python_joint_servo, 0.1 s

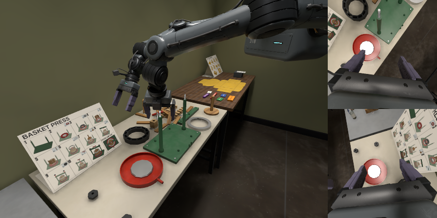R joints 85 25 -105 63 -37 0 -84, 725 -129 340, 48 33 -82, 56 -83 0, 94. L joints 92 9 -113 60 -59 30 -148, 571 18 338, -14 -31 -94, -90 43 0, 94. Torso joints 614. Base. Camera 721 611 664, -24 -87 -44, -96 28 -2
right.servo_j([1.476, 0.444, -1.829, 1.106, -0.653, -0.002, -1.468])
right.gripper.move(0.094)
left.servo_j([1.602, 0.150, -1.981, 1.056, -1.037, 0.524, -2.577])
left.gripper.move(0.094)
torso.move(0.614)
base.move(0.000, 0.000, 0.000)

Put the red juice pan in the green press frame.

right.servo_j([1.485, 0.446, -1.828, 1.112, -0.660, -0.001, -1.463])
left.servo_j([1.610, 0.152, -1.975, 1.060, -1.047, 0.527, -2.577])
torso.move(0.588)
